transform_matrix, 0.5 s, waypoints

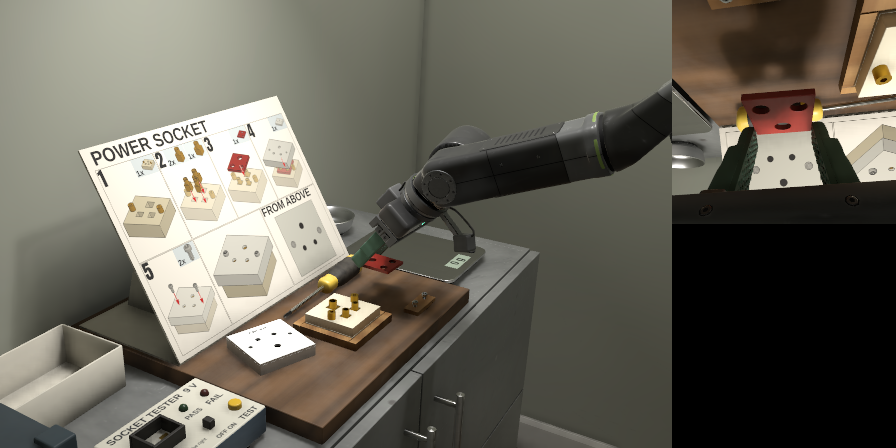R 723 180 96, 61 18 -77, -28 96 0, 45. Camera -58 892 550, 72 -59 -36, -63 -78 1
matrix: -0.741 -0.280 0.611 0.723 -0.218 0.960 0.175 0.180 -0.636 -0.003 -0.772 0.096; gripper: 0.045

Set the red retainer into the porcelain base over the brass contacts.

matrix: -0.727 -0.321 0.607 0.689 -0.251 0.947 0.200 0.279 -0.639 -0.007 -0.769 0.089; gripper: 0.035
